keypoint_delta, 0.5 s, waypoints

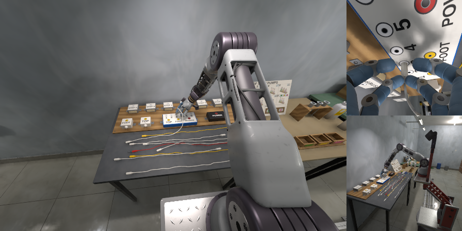R 45 616 657, -52 85 8, -17 -2 -99, 22, tips 18 -19 131, 18 19 130, -18 9 145, -18 -8 145. Base. Head -6 45. Camera 692, 0 70 71, 100 0 0

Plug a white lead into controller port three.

R500499500501498506500499497t500500500i500500500m500512500r500489499 B500500500 E500500
